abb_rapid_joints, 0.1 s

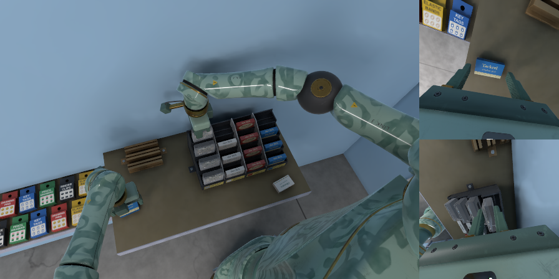R joints 96 -14 -121 40 -88 88 -52, 534 52 145, -2 -1 -100, 97 -25 -1, 22. L joints 62 54 -79 86 99 -88 51, 469 353 34, 2 -1 -100, -13 -99 0, 78. Torso joints 445. Base. Camera 157 265 869, 40 -28 -87, -53 -85 3
T_ROB_R: MoveAbsJ [95.9,-14.5,-120.9,39.6,-88.3,88.0,-52.4], vmax, fine, tool0;
T_ROB_R: g_MoveTo 21.6;
T_ROB_L: MoveAbsJ [62.3,54.5,-79.0,86.4,98.5,-87.7,50.9], vmax, fine, tool0;
T_ROB_L: g_MoveTo 78.3;
Set_torso [444.7];
Set_base [0.0,0.0,0.0];

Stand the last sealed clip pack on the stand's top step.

T_ROB_R: MoveAbsJ [94.4,-15.5,-121.5,37.3,-88.5,87.8,-53.2], vmax, fine, tool0;
T_ROB_R: g_MoveTo 17.6;
T_ROB_L: MoveAbsJ [60.6,52.9,-79.1,83.8,96.5,-85.2,49.1], vmax, fine, tool0;
Set_base [0.0,-0.1,0.0];
